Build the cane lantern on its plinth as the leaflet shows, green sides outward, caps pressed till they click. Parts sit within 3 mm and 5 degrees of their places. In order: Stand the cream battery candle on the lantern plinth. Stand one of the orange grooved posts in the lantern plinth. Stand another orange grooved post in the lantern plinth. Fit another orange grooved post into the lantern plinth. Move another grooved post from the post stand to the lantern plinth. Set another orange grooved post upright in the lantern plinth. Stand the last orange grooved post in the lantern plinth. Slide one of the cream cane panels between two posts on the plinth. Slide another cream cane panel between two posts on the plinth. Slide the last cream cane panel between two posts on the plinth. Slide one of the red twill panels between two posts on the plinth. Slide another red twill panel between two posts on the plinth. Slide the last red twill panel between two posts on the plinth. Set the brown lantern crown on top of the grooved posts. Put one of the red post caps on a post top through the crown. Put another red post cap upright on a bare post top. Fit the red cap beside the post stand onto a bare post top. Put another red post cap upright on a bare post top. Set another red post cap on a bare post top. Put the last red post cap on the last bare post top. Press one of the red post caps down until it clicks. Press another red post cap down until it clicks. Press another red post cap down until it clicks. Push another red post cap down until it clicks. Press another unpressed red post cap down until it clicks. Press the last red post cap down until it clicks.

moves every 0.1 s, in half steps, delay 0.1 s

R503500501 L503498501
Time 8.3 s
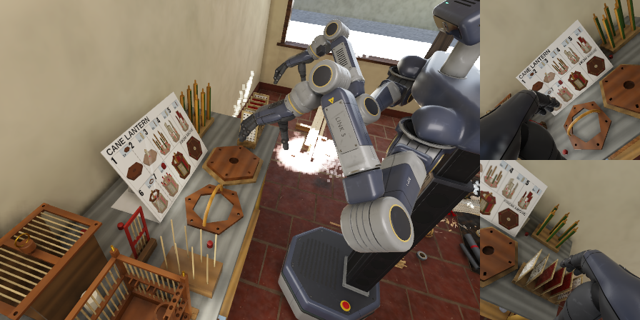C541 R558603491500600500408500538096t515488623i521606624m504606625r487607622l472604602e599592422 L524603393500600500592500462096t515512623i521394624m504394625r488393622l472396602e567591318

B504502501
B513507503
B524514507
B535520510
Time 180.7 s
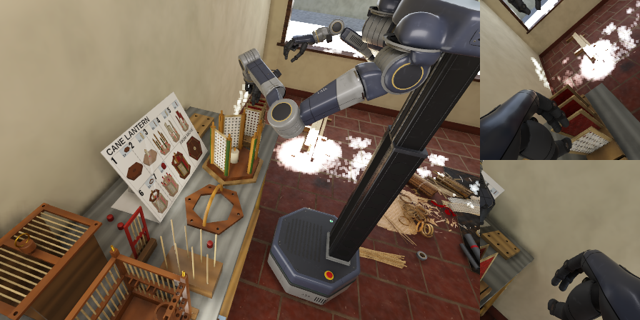C541 R570602568465593505407464510019t515530624i524564626m507564625r490540566l478539559e685595547 L526630504500600500470500405014t515468625i524439626m506439626r490460566l479461560e545593411

L503536503t500495500i500505500m500505500
L504544500t500494500i500506500m500506500e507510495
L504542500t500494500i500506500m500506500e505508496
L504534500500500500500t500494500i499506500m500506500
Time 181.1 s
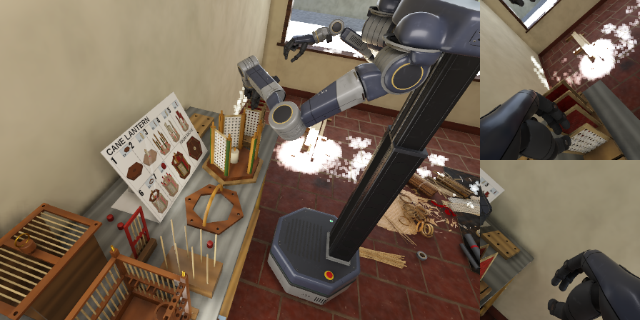C541 R570602568465593505407464510019t515530624i524564626m507564625r490540566l478539559e685595547 L526639504500600500470500405003t515463625i524444626m506444626r490460566l479461560e546596411

L505522502t500494500i499505500m500506500
L506512499t500496499i499502499m500502499
Lt501491496i499503498m500503497r500500498l500500498
Lt501489496i499503498r500500497l501500497
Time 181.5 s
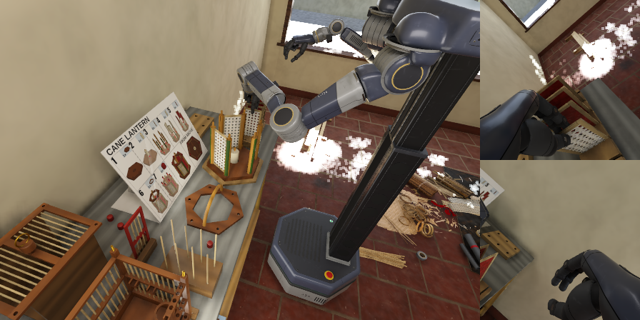C541 R570602568465593505407464510019t515530624i524564626m507564625r490540566l478539559e685595547 L526642504500600500470500405001t515462625i524446626m506446626r490460566l479461559e547597411

Lt501489496i499505498m500506497r500500497
Li499506498r500500497l501499497
Lm499506498r500500497
hold
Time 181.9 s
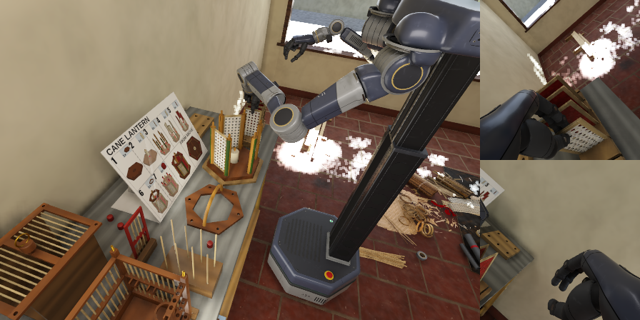C541 R570602568465593505407464510019t515530624i524564626m507564625r490540566l478539559e685595547 L526642504500600500470500405000t515461625i524446626m507446625r490460562l479460556e547597411

Lr500500497l500500498
L503498501
L503484501
L505468502r500499498l500499498
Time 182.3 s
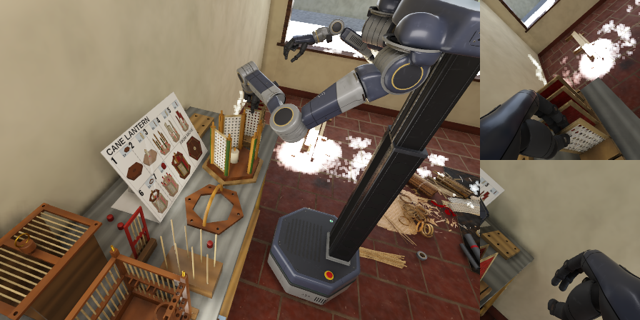C541 R570602568465593505407464510019t515530624i524564626m507564625r490540566l478539559e685595547 L526640504500600500470500405000t515461625i524447626m506447626r490460559l479460553e547596411

L505454502
L504444500500496500500
L504420500500484500500r500499498l500499499
L503400501498472501500e477462486
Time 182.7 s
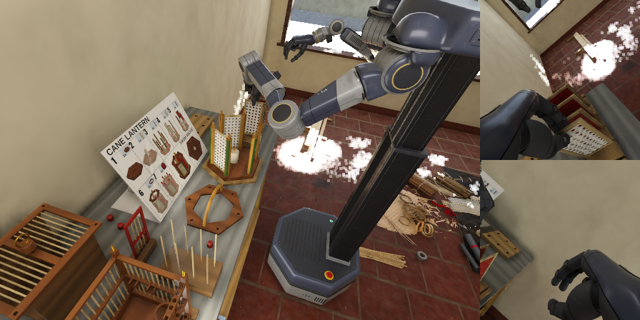C541 R570602568465593505407464510019t515530624i524564626m507564625r490540566l478539559e685595547 L526627504500600501475501403000t515461625i524447626m506447626r490459557l478459552e544593410

L503386501498460501500e472454486
L504384500500450500500r499498499e475456487
L506392498500442500500
L504402490500440500500
